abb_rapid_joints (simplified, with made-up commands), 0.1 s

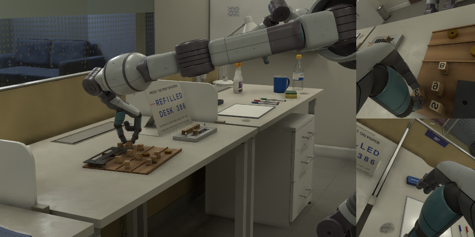R joints 77 55 -34 129 52 -97 51, 647 -248 288, 0 0 -100, 100 0 0, 119, tips 21 -14 152, 30 130 154, 6 130 155. L joints 103 41 -88 43 118 -96 -125, 797 431 35, 1 1 -100, 57 82 1, 3, tips 21 -40 153, 24 -72 154, 8 -54 87. Torso joints 419. Base. Camera -602 2032 555, 58 -79 -20, -81 -59 0
T_ROB_R: MoveAbsJ [77.3,55.3,-34.4,129.1,51.7,-97.4,50.8], v10, fine, tool0;
T_ROB_R: g_MoveTo 119.0;
T_ROB_R: Set_thumb [21.3,-13.6,151.9];
T_ROB_R: Set_index [30.0,129.6,153.6];
T_ROB_R: Set_middle [5.7,130.3,154.5];
T_ROB_L: MoveAbsJ [103.2,40.5,-88.1,42.9,118.3,-96.2,-124.8], v10, fine, tool0;
T_ROB_L: g_MoveTo 2.8;
T_ROB_L: Set_thumb [20.8,-39.8,152.7];
T_ROB_L: Set_index [24.3,-72.4,154.3];
T_ROB_L: Set_middle [8.5,-53.6,87.0];
Set_torso [419.5];
Set_base [0.0,0.0,0.0];

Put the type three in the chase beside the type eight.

T_ROB_R: Set_index [30.0,129.5,153.6];
T_ROB_L: g_MoveTo 0.0;
T_ROB_L: Set_thumb [22.4,-52.5,149.5];
T_ROB_L: Set_index [26.0,-60.4,149.9];
T_ROB_L: Set_middle [8.4,-53.6,83.0];
Set_base [0.0,0.1,0.0];
